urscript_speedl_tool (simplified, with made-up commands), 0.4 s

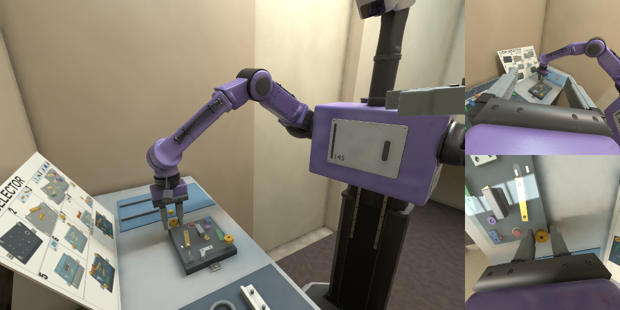R -184 382 554, 0 100 0, -90 1 -44, 32. L 232 27 309, -89 9 45, 45 3 89, 94. Base. Camera 429, -1 31 95, 100 2 0

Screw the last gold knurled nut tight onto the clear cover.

right: speedl(in_tool([0.001, 0.000, 0.000, 0.00, -0.01, -1.83]), a=5)
right: rq_move(167)
left: speedl(in_tool([0.000, 0.000, 0.000, 0.00, 0.00, 0.00]), a=5)
left: rq_move(0)
set_base([0.000, 0.000, 0.000])
